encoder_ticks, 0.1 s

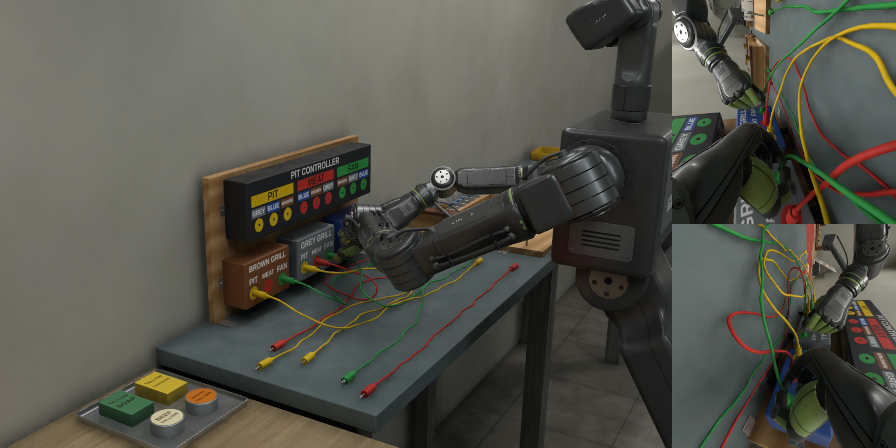R joints 53 45 -59 72 101 -37 -105, 640 -236 60, 73 1 -68, -1 100 0, 0, tips 21 35 105, 19 54 105, 7 45 63, -10 42 56, -22 42 51. L joints 59 11 -68 67 50 -33 -54, 641 -55 58, 74 0 -67, 0 100 0, 0, tips 20 -35 105, 19 -53 106, 7 -44 63, -10 -41 57, -22 -41 51. Torso joints 468. Base. Camera -276 1438 653, 50 -82 -28, -85 -53 0
2654,2556,1378,2867,3201,1627,848,0,21,35,105,19,54,105,7,45,63,-10,42,56,-22,42,51,2714,2177,1271,2813,2618,1669,1438,0,20,-35,105,19,-53,106,7,-44,63,-10,-41,57,-22,-41,51,468,0,0,2048

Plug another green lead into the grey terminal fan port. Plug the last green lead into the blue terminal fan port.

2666,2530,1388,2816,3212,1618,816,0,18,43,103,20,47,104,7,45,62,-10,42,56,-22,42,51,2729,2166,1269,2769,2653,1685,1401,0,19,-43,103,20,-47,104,7,-45,63,-11,-42,56,-21,-42,51,468,0,0,2048
